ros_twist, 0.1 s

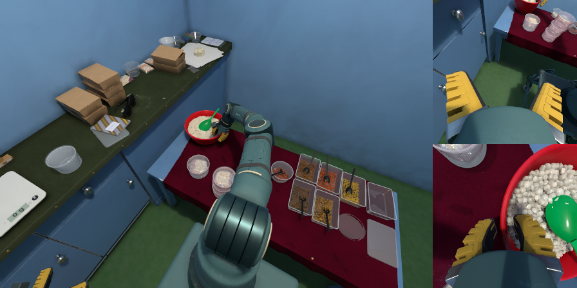R 381 -707 98, 30 26 -92, 92 -32 21, 32. L 441 99 247, 17 -79 -59, -97 -23 2, 87. Camera 46 -67 917, 30 -55 -78, -88 -47 0

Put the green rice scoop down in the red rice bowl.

right_twist: {linear: {x: -0.002, y: -0.012, z: 0.076}, angular: {x: 0.00, y: 0.00, z: 0.00}}
right_gripper: {position: 0.030}
left_twist: {linear: {x: 0.000, y: 0.000, z: 0.000}, angular: {x: 0.00, y: 0.00, z: 0.00}}
left_gripper: {position: 0.087}
